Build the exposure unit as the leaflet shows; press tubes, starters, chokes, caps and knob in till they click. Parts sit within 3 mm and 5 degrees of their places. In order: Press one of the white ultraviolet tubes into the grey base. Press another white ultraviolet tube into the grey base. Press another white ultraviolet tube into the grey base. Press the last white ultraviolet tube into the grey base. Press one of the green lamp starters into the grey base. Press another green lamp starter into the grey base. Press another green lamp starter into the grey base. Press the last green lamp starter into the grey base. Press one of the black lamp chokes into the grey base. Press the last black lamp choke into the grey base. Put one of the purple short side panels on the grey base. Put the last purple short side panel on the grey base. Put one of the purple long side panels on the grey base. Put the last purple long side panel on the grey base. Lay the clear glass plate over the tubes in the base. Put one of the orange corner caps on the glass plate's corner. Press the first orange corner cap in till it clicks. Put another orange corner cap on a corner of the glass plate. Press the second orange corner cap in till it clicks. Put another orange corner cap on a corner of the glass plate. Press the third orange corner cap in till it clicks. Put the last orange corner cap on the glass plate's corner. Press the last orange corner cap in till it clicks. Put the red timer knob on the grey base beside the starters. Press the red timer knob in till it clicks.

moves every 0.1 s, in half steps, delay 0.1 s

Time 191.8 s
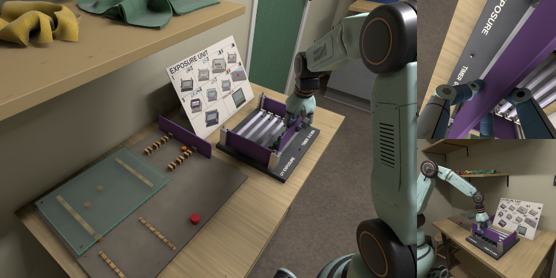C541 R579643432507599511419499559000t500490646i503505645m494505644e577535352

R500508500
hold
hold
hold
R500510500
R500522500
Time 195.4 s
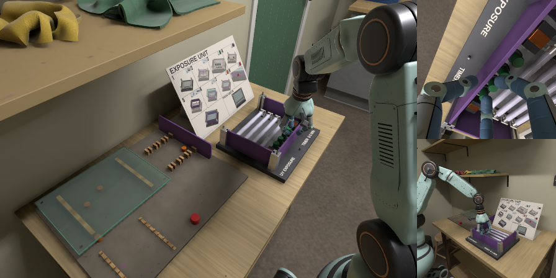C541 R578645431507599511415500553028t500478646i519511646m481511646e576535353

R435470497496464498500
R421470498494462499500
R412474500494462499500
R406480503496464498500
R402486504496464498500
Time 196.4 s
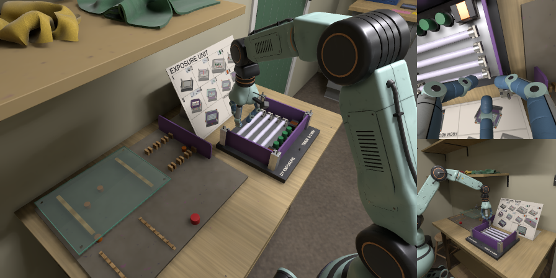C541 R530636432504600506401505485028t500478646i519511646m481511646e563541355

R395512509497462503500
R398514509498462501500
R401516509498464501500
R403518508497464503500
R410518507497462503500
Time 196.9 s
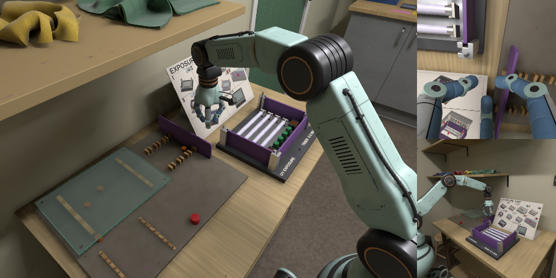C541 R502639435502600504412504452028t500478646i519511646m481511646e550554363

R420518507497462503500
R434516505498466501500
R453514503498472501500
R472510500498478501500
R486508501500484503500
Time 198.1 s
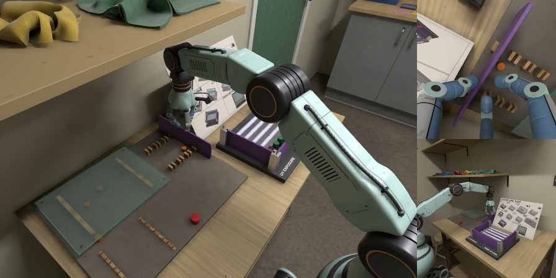C541 R482644436500600501436501423028t500478646i519511646m481511646e538571370

R501518502
R503528503499498498500
R501532502
R500528500
R502524499
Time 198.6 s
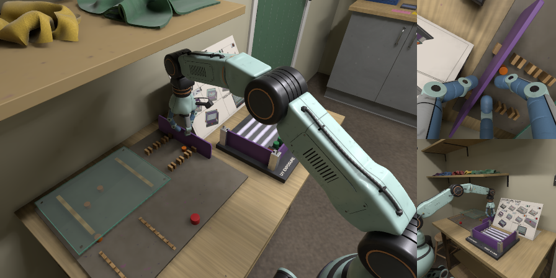C541 R482650437501600501437501423028t500478646i519511646m481511646e537573371

R500516500
hold
hold
hold
Rt500505500i496498500m504498500
hold
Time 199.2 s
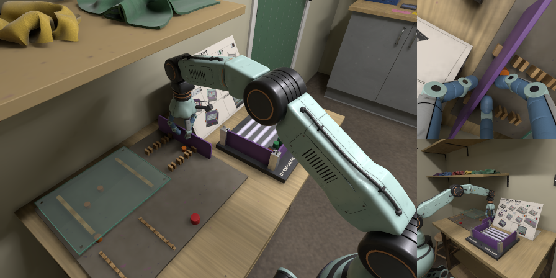C541 R482653437501600501437501423028t500478646i519511646m481511646e537574371

Rt500505500i496498500m504498500
Rt500505500i496498500m504497500
Rt500505500i496498500m504497500
Rt500505500i496498500m504497500
Rt500505500i496497500m504498500
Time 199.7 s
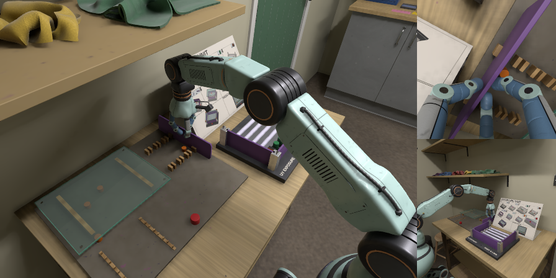C541 R482653437501600501437501423013t500486647i513508647m487507647e537574371

Rt500499500i496497500m501500500
Rt500499500i495497500m499500500
Rt500499499i495496499
Ri494496499
Rt500507497i492495495m507495496
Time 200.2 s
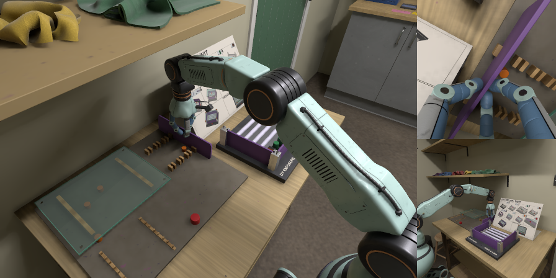C541 R482653437501600501437501423010t500486647i508506648m488507647e537574371

Rt500519491i479487484m522487486
Rt500528482i470480470m532482473
Rt500530479i469479467m531481470
Ri469479467m531481470
hold
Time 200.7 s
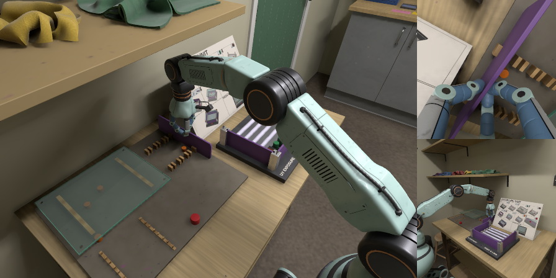C541 R482653437501600501437501423001t500489646i504505645m494505644e537574371

Rt500528480
hold
R501494502
R501482502
R501472502
R500468500
R504472489
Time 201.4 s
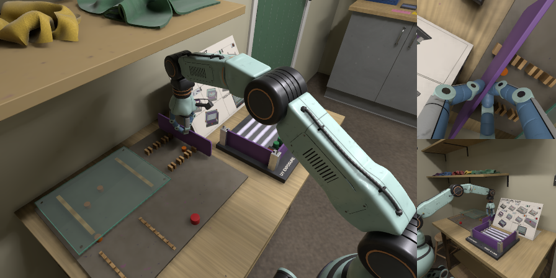C541 R482649437500600501437501423001t500490645i504505645m494506644e537573371

R509480470
R516482450
R524480438
R537476428
R547472419
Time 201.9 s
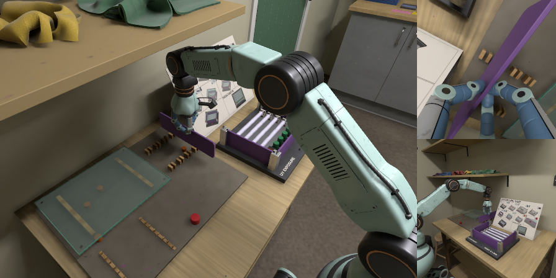C541 R486644427500600501437501423001t500490645i504505645m494505644e541561364

R557470419500504500500
R566470422500508500500
R573468429497516500500
R580468436497526500500
R581468451499534498500
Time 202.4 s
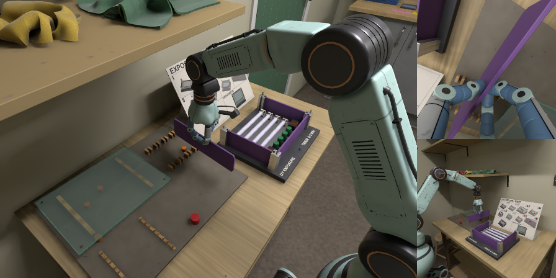C541 R502636406500600502432501427001t500490645i504505645m494505644e555539346

R582470464499536498500
R577474480499536498500
R571476495499538498500
R565480509499538498500
R559482521499538498500
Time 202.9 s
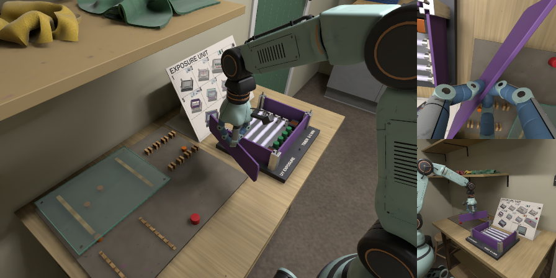C541 R524629397500600501411500453001t500490645i504505645m494505644e569529333

R554486533499538498500
R546488543499536498500
R539492553500536500500
R534494563502538499500
R527498574502536499500
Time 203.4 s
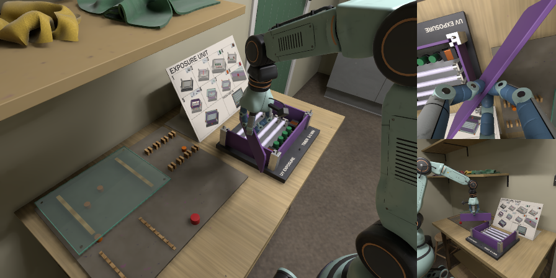C541 R537625405500600500401500484001t500490645i504505645m494505644e572529335

R520500584500536500500
R514502589500536500500
R508506595502536499500
R500508601502536499500
R494512606502536499500
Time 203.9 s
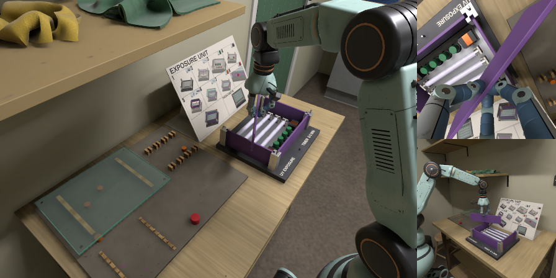C541 R543625430500600500402500522001t500490645i504505645m494505644e568537351

R490514601502534499500
R486514592501532502500
R484514578501530502500
R486516561503526500500
R490512542503520500500
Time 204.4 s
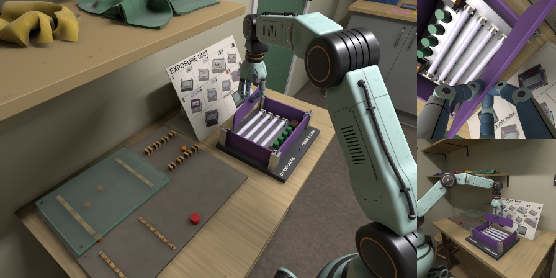C541 R540628456500600500414501551001t500490645i504505645m494505644e565555374

R494508521503514500500
R498504510500508500500
R500500503500504500500
R500500500
hold
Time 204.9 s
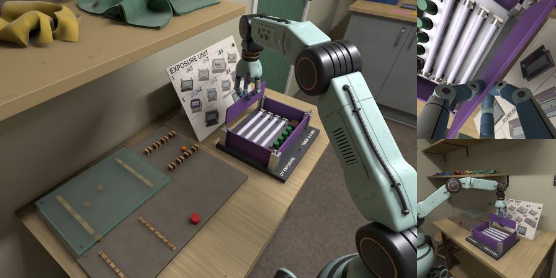C541 R538630462501600500421500561001t500490645i504505645m494505644e564562379

hold
R498504501500496500500
R497508500500494497500
R499508498
R499504498
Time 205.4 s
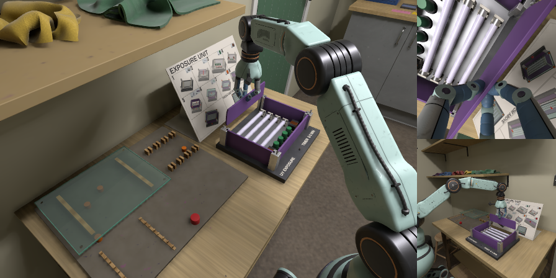C541 R538631462501600500420501559001t500490645i504505645m494505644e563562379

R500504500
R500506500
R500508500
R500510500
R500512500
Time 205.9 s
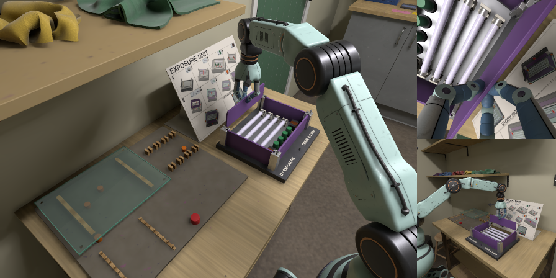C541 R538633462502600500419501559001t500490645i504505645m494505644e563562379

R500514500
R500512500
R499510498
R499508498
R500504500
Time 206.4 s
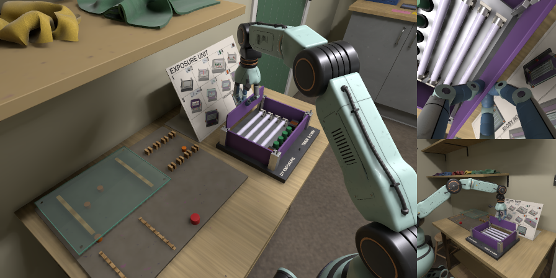C541 R538637462502600500419501559001t500490645i504505645m494505644e563563380

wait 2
R500500500
hold
R500502500
R500510500
R500520500
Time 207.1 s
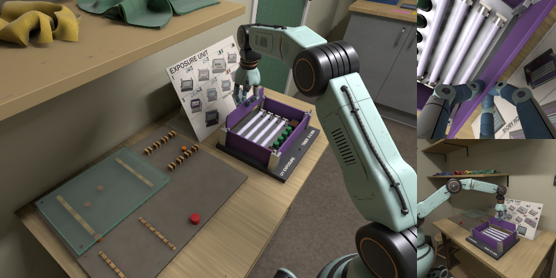C541 R538638462502600501419501559001t500490645i504505645m494505644e563563380

R500532500
R500538500
R500538500
R498536501
R500528500
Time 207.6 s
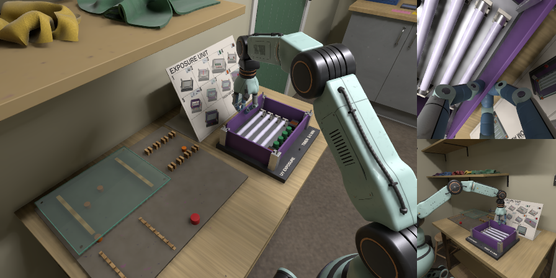C541 R538647462502600500419501559001t500490645i504505645m494505644e562564381

R500520500
R500510500
Rm530481471
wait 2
Rt500515492i482488487m517489488
Rt500499500i499500500m501500500
Rt500498500i502501500m498501500
Rt500496500i503502500m497502500
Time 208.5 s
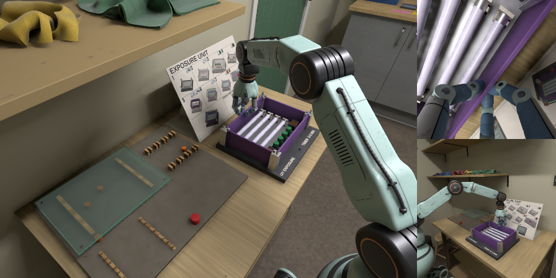C541 R538650462502600501419501559002t500489646i504506646m493506645e562565382

Rt500490500i512506500m491504500
Rt500475500i522511501m480510501
R500500500t500467500i531515501m471515502
Rt500472500i530515500m471516501
Rt500484500
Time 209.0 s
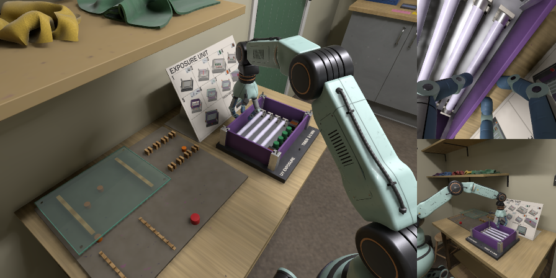C541 R538650462502600500419501559048t500463646i525516647m474515646e562566382

hold
Rm496502500
hold
hold
hold
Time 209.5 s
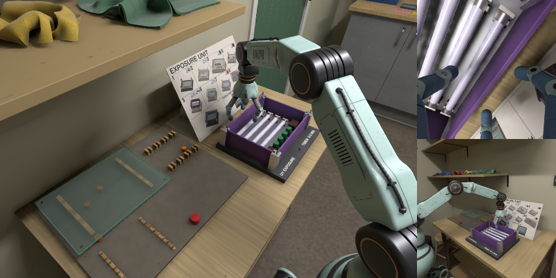C541 R538651462502600500419501559088t500448646i544526646m455526647e562566382

R496492495
R489478486501498502500
R478470474503498503500
R467470457504500505500
R456470440504500505500
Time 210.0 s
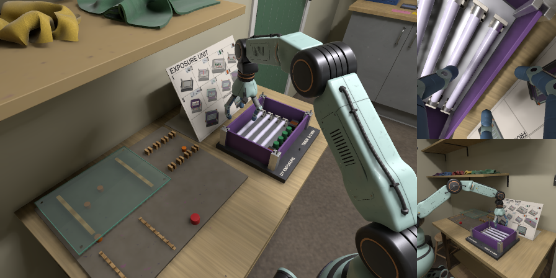C541 R536647459501600502419500558088t500448646i545526646m455526647e561562379

R446472428505502509500
R441476422507504512500
R438480416509508514500
R439486413510510515500
R440492415510512518500
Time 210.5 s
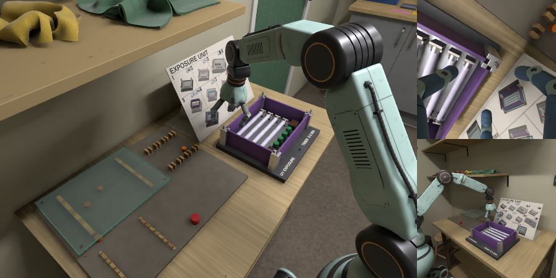C541 R521640439492599509421488561088t500448646i545526646m455526647e560546361

R437494415511516522500
R438496416512518524500
R439500413512518527500
R441504414510518528500
R444506419509520529500
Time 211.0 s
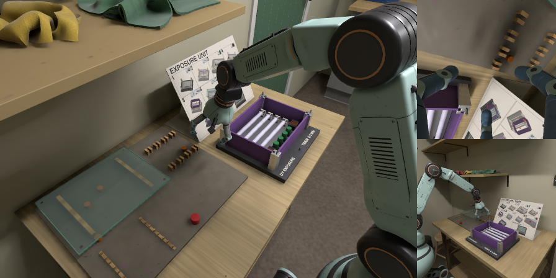C541 R503639416474594522436466569088t500448646i545526646m455526647e562535343

R446508423507520530500
R447510424506518532500
R448512428504518530500
R448512431504518530500
R448514428501518533500
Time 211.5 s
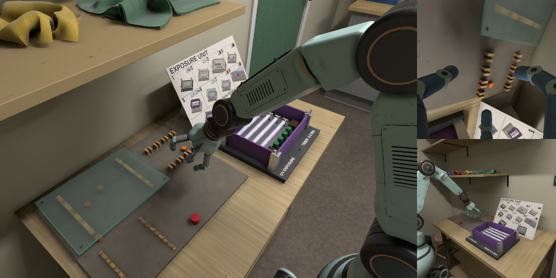C541 R488641396455582535462446575088t500448646i545526646m455526647e564531333

R448514428500518531500
R447516430500518531500
R449520433500516534500
R452522436500514534500
R452522439500514534500
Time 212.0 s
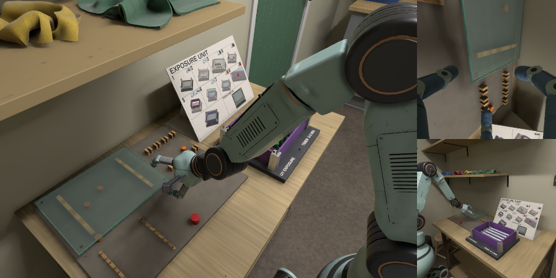C541 R475645378439565546493439579088t500448646i545526646m455526647e557533330

R453524440500514534500
R456526443500514534500
R457528448501512536500
R458528452501510536500
R461528457502510534500
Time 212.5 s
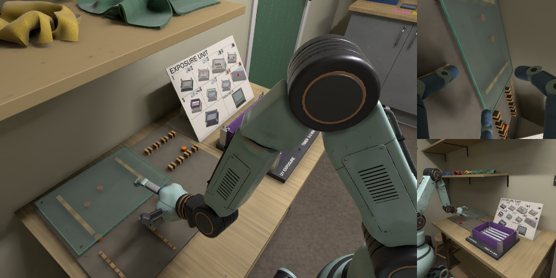C541 R462651362428544554523442578088t500448646i545526646m455526647e538543328

R466526468503510532500
R471524480503508526500
R478520489503506519500
R485514494501504514500
R489508496502502512500
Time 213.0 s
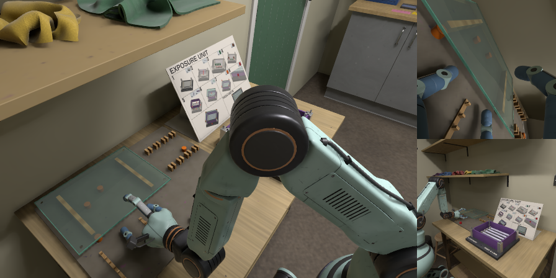C541 R453657355424524561544449574088t500448646i545526646m455526647e521559322

hold
hold
hold
R489504512
R474506522499502498500
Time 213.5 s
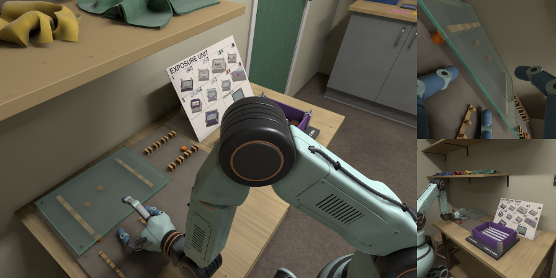C541 R451658354424519562547451573088t500448646i545526646m455526647e518562322

R466506528
R465502529
R463502531
R463502531500500500500
R469502526m498499500
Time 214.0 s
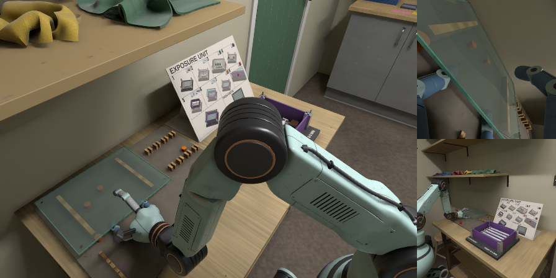C541 R443659362425520563548451573088t500448646i545526646m456527647e517565325

R478500518
R488500510
hold
hold
Rm498498500
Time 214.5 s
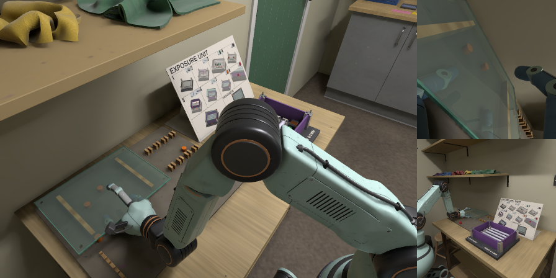C541 R438659366425520563548451573089t500448646i545526646m455527647e516566327

Ri491494501
Ri487492502
Ri485491501
Ri479488494
Ri479488493
Ri480488491
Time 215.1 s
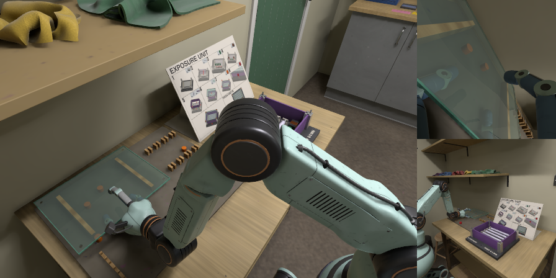C541 R438659366425520563548450573075t500448646i528516646m455527647e516566327

Ri481489489
Ri482490487
Ri484490486
Ri485491484
Ri487492483
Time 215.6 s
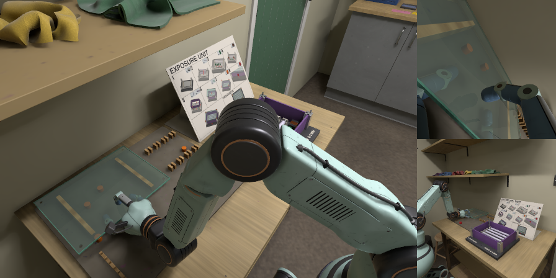C541 R438659366425520563548450573055t500447646i498499629m455527647e516566327

Ri488493482
Ri488494482
R500502500i489494482
R500496500i489494482
R500486500500500500500i489494482
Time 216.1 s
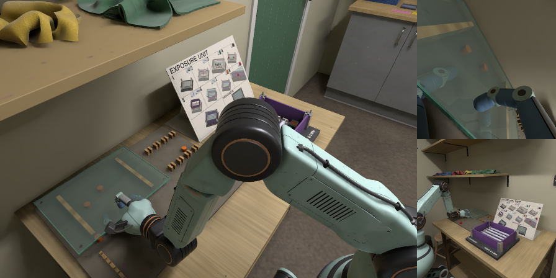C541 R438658366425519563548450573061t500447646i492496620m453525646e516566327

R502480499503500503500i490495482
R502478499504500507500i490495481m503502500
R502480499506500511500
R503480497509500514500
R503478495511500517500
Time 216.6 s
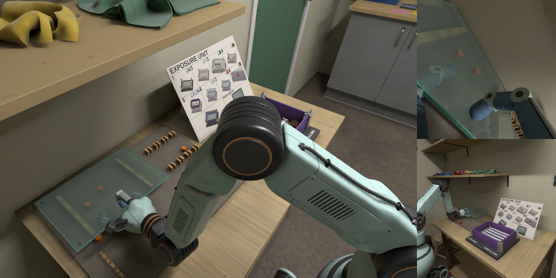C541 R438654366424513563550449570066t500444646i488494611m451524646e517566327

R503478495512500518500
R503480497512500518500
R503480497511500517500
R502482499510500512500m510507501
R502486499509500511500m512508501
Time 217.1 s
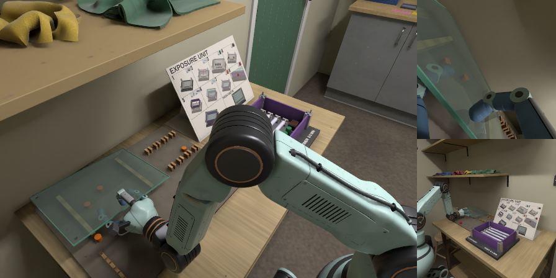C541 R439649365423496564557450565071t500442646i488494610m444518645e514569327

R502492499506500508500m513509501
R502494499505500506500
R500496500
hold
R501496502
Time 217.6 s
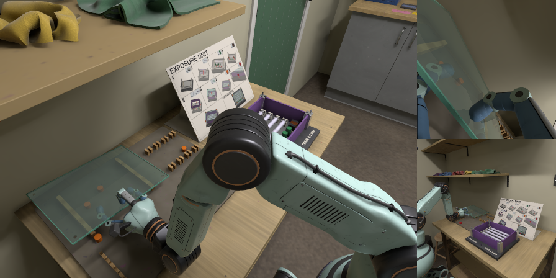C541 R439647364423491564559450564071t500442646i488494610m443518645e513571327

R501486502
R500476500504500505500
R503468500
R504460502
R507450505
